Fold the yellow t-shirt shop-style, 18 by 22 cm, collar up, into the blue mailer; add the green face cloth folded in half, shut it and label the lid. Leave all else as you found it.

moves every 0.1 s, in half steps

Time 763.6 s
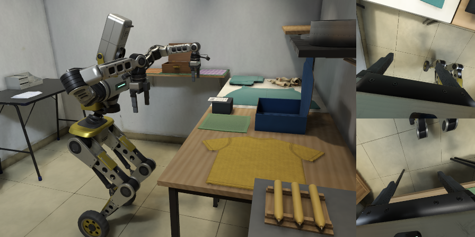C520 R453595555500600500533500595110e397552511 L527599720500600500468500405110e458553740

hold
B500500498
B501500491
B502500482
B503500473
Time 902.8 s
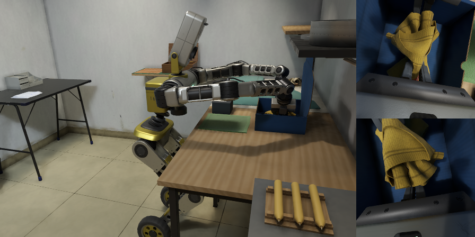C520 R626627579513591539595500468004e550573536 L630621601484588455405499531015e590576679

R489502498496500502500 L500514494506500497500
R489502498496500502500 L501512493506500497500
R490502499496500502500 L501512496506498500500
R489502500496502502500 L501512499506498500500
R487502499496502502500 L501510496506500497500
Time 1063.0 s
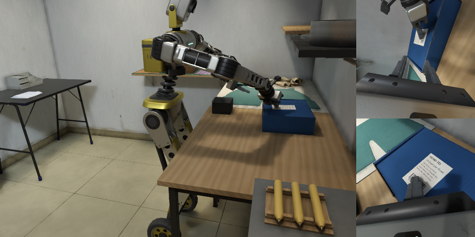C520 R627612599555566551568499427000e546547528 L599593625583537458464593510045e559559719

R497488497 L500500500499500499505
R496472496 L500500500499500499510
R496462493
R490468490500500500512 L500500500500500500516
R488472486500504500500 L500500500500500497500
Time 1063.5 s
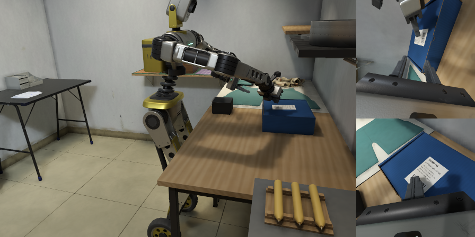C520 R625606597555567550568499427012e545543524 L599593625583536458464593510045e559559719

R485474486500508500512 L499498501500500494522
R482474481500508500500 L499498504498500493500
R478474477500508500513 L500498506498500493507
R474476473500508500500 L499498507498500493500
R469478468501508501512 L496498510498500493506
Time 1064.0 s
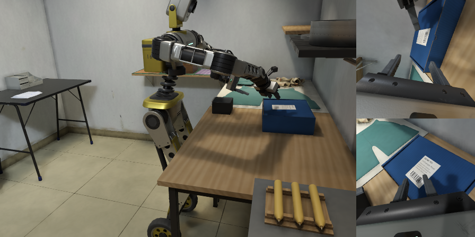C520 R619599592559567546562499422037e540541516 L599593626585531457470595509074e557559720

R463478463501508501500 L495498511498500493500
R460478460500508500512 L496498513498500493506
R456480456500510500500e460492457 L495498514498500493500
R452482455500510500512e455488455 L495498517497500494506
R449482449500508500500 L494498519497500494500
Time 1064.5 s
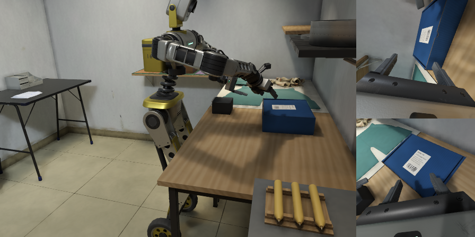C520 R608593580562566541555500417073e529539504 L597592630587524457476597507092e555557722

R444482445500508500513 L495498520498498493506
R440484441500508500500 L494498521498498493500
R437486438500508500512 L492498523498500493506
R433488434500508500500e417482457 L492498526498500493500
R430490432499508501512 L492496526498500493506
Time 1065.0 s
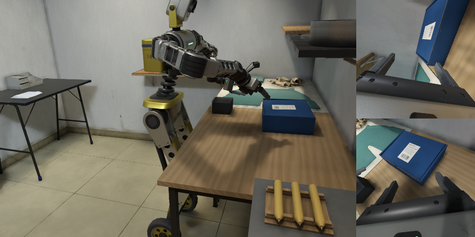C520 R591589564566566536548500412098e509536491 L595591636588518457483598505104e552553726

R427490429500508503500 L491496527498500493500
R428494430501508501500 L490498526498500493500
R455496458 L493498516
R485500486
hold
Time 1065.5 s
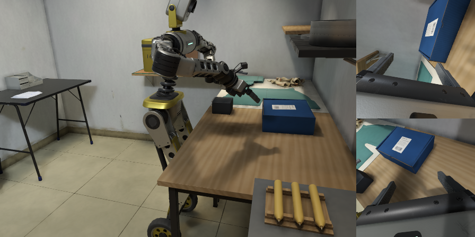C520 R577587551567566533544500410110e488534486 L593591641589513456487599504110e549549729

hold
hold
hold
hold
hold
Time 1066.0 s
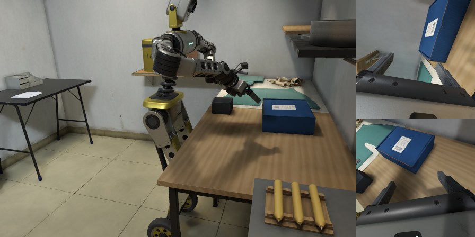C520 R577587551567567533544500410110e488534486 L594591641589513457487599504110e549550729

hold
hold
hold
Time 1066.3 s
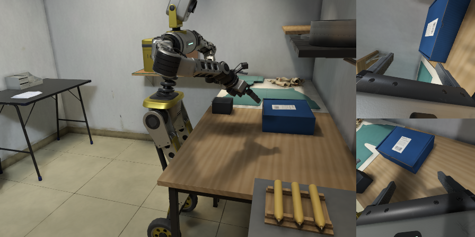C520 R577587550567567533544500410110e488534486 L594591641589513457487599504110e549550729

hold
hold
hold
hold
hold
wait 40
done
